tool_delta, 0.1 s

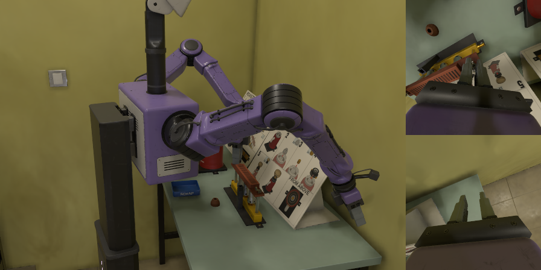R 487 683 1071, 44 90 2, 4 0 -100, 30. L 146 679 1476, 0 100 0, 41 0 91, 12. Base. Camera 814, 1 36 93, 100 -1 0

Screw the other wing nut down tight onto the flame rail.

R500500500 L500500498500500500517 B500500500
